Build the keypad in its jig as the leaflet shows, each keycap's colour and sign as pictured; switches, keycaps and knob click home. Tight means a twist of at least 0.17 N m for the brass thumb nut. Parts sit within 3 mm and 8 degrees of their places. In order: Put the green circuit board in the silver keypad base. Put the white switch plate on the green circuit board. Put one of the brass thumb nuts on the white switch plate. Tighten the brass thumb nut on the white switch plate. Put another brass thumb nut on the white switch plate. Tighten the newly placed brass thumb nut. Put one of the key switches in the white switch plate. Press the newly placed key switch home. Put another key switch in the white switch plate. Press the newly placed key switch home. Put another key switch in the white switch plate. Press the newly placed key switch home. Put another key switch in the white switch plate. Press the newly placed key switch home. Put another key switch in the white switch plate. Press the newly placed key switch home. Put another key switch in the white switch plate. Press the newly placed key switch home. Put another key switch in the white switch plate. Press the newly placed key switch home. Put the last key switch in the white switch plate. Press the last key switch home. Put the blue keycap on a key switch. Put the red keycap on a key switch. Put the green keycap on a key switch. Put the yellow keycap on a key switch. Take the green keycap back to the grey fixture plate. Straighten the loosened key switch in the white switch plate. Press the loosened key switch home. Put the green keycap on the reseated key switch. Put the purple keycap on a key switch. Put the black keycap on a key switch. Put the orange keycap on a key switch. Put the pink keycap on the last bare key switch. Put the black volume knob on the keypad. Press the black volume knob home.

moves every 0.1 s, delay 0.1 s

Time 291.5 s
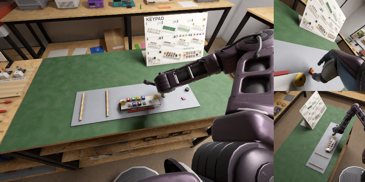C552 R537627350502600504554496584016t512520605i513559605m505536562r492534555l482533550e577545317 E476552

hold
R500499499500500500500
hold
R499503499
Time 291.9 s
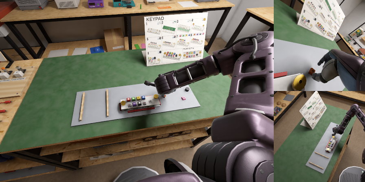C552 R538629350503600504556495583016t512520605i513559605m505536562r492534555l482533550e576546317 E476552

R499509499
R499513499
R499513499
R499510499
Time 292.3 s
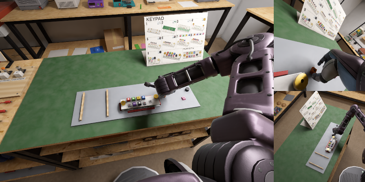C552 R538632350503600504556495583016t512520605i513559605m505536562r492534555l482533550e575547318 E476552

hold
hold
Rt501500500
hold
